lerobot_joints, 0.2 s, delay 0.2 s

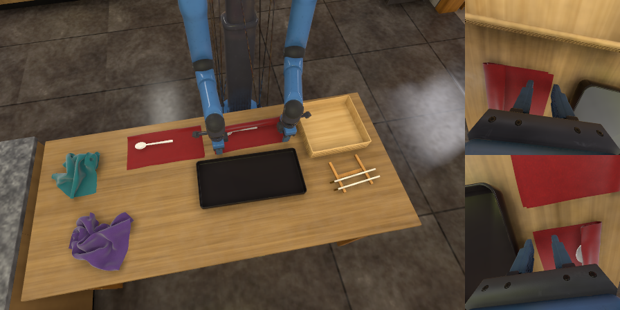R joints -1 2 96 0 -102 -89, 442 -212 31, -5 0 -100, -100 0 5, 37. L joints -17 5 94 1 -101 -73, 437 103 30, -6 0 -100, 100 0 -6, 37. Torso joints 759. Base. Camera 1021 -232 1121, -44 6 -90, 18 98 -2
{"right_j1.pos": -0.6, "right_j2.pos": 2.4, "right_j3.pos": 96.5, "right_j4.pos": 0.1, "right_j5.pos": -101.6, "right_j6.pos": -89.2, "right_grip.pos": 39, "left_j1.pos": -17.0, "left_j2.pos": 4.6, "left_j3.pos": 93.7, "left_j4.pos": 0.9, "left_j5.pos": -101.4, "left_j6.pos": -73.0, "left_grip.pos": 39, "t1.pos": 758.6, "forward.pos": 0.0, "left.pos": 0.0, "turn_left.pos": 0.0}

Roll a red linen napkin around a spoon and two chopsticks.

{"right_j1.pos": -0.7, "right_j2.pos": 2.6, "right_j3.pos": 93.4, "right_j4.pos": 0.1, "right_j5.pos": -98.8, "right_j6.pos": -89.0, "right_grip.pos": 39, "left_j1.pos": -16.5, "left_j2.pos": 4.3, "left_j3.pos": 91.3, "left_j4.pos": 0.8, "left_j5.pos": -98.2, "left_j6.pos": -73.6, "left_grip.pos": 39, "t1.pos": 758.6, "forward.pos": -0.1, "left.pos": -0.1, "turn_left.pos": 0.0}
